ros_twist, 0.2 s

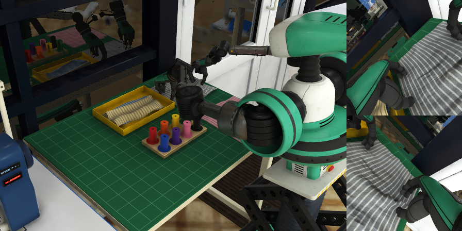R 705 -213 815, 0 0 -100, 97 25 0, 31, tips 15 23 124, 24 70 125, 6 70 125, -10 40 66, -21 39 59. L 709 -16 816, 2 -1 -100, -100 8 -2, 57, tips 15 -11 124, 24 -83 126, 6 -83 125, -10 -41 66, -21 -39 60. Base. Camera -414 1041 1764, 59 -58 -57, -68 -73 4

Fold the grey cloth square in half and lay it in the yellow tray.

right_twist: {linear: {x: 0.000, y: 0.000, z: 0.000}, angular: {x: 0.00, y: 0.00, z: 0.00}}
right_gripper: {position: 0.031}
right_thumb: {thumb_x: 0.000, thumb_y: 0.000, thumb_z: 0.000}
right_index: {index_x: 0.000, index_y: 0.000, index_z: 0.000}
right_middle: {middle_x: 0.000, middle_y: 0.000, middle_z: 0.000}
right_ring: {ring_x: 0.000, ring_y: 0.000, ring_z: 0.000}
right_little: {little_x: 0.000, little_y: 0.000, little_z: 0.000}
left_twist: {linear: {x: 0.004, y: 0.002, z: 0.000}, angular: {x: 0.00, y: 0.00, z: 0.00}}
left_gripper: {position: 0.056}
left_thumb: {thumb_x: 0.004, thumb_y: 0.009, thumb_z: 0.000}
left_index: {index_x: 0.000, index_y: 0.000, index_z: 0.000}
left_middle: {middle_x: 0.000, middle_y: 0.000, middle_z: 0.000}
left_ring: {ring_x: 0.000, ring_y: 0.000, ring_z: 0.000}
left_little: {little_x: 0.000, little_y: 0.000, little_z: 0.000}
cmd_vel: {linear: {x: 0.000, y: 0.000}, angular: {z: 0.00}}
